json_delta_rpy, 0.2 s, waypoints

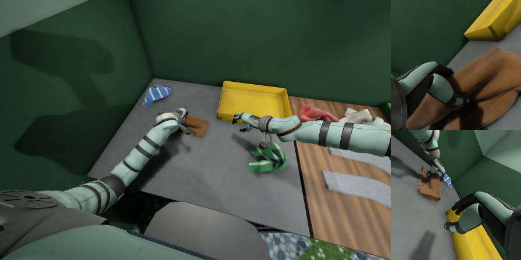R 528 -57 882, 21 31 -93, 53 76 37, 31, tips 13 18 104, 18 62 105, 4 61 105. L 562 203 819, 31 0 -95, -95 1 -31, 32, tips 12 -9 105, 19 -53 106, 4 -53 106. Base. Head 14 49. Camera 122 19 1381, 56 16 -81, 25 -97 -3

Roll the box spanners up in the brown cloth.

{"right": {"position": {"x": -0.2, "y": 0.0, "z": 0.1}, "grip": 0.39, "thumb": {"thumb_x": -0.2, "thumb_y": -0.1, "thumb_z": 0.0}, "index": {"index_x": -0.4, "index_y": 0.3, "index_z": 0.1}, "middle": {"middle_x": 0.0, "middle_y": 0.6, "middle_z": 0.0}}, "left": {"position": {"x": 8.9, "y": -0.1, "z": -3.2}, "rotation": {"roll": -0.1, "pitch": 0.0, "yaw": 0.0}, "grip": 0.21, "thumb": {"thumb_x": 1.9, "thumb_y": -25.6, "thumb_z": -5.0}, "index": {"index_x": -1.8, "index_y": 15.8, "index_z": -5.9}, "middle": {"middle_x": 0.2, "middle_y": 8.5, "middle_z": -3.3}}, "base": {"forward": 0.2, "left": 0.0, "turn_left": 0.0}, "head": {"pan": -0.1, "tilt": 0.0}}
